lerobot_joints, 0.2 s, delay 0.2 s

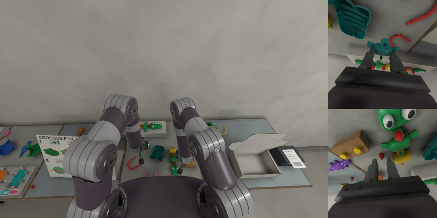R joints -19 65 16 129 14 -52 19, 342 -138 44, 40 -6 -92, 19 98 2, 26. L joints -16 32 46 110 10 -34 4, 393 120 103, 44 -2 -90, 3 100 -1, 44. Torso joints 799. Base. Head -2 49. Camera 20 -3 892, 65 -3 -76, -4 -100 0
{"right_j1.pos": -18.5, "right_j2.pos": 65.0, "right_j3.pos": 15.6, "right_j4.pos": 129.0, "right_j5.pos": 13.5, "right_j6.pos": -51.9, "right_j7.pos": 19.0, "right_grip.pos": 28, "left_j1.pos": -15.5, "left_j2.pos": 31.6, "left_j3.pos": 46.1, "left_j4.pos": 110.3, "left_j5.pos": 10.1, "left_j6.pos": -33.9, "left_j7.pos": 4.1, "left_grip.pos": 47, "t1.pos": 799.0, "forward.pos": 0.0, "left.pos": 0.0, "turn_left.pos": 0.0, "pan.pos": -2.2, "tilt.pos": 49.2}

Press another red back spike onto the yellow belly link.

{"right_j1.pos": -17.3, "right_j2.pos": 69.7, "right_j3.pos": 15.6, "right_j4.pos": 123.6, "right_j5.pos": 13.0, "right_j6.pos": -51.3, "right_j7.pos": 18.1, "right_grip.pos": 28, "left_j1.pos": -15.5, "left_j2.pos": 31.6, "left_j3.pos": 46.2, "left_j4.pos": 110.3, "left_j5.pos": 10.1, "left_j6.pos": -34.0, "left_j7.pos": 4.1, "left_grip.pos": 37, "t1.pos": 799.0, "forward.pos": 0.0, "left.pos": 0.0, "turn_left.pos": 0.0, "pan.pos": -2.2, "tilt.pos": 49.2}
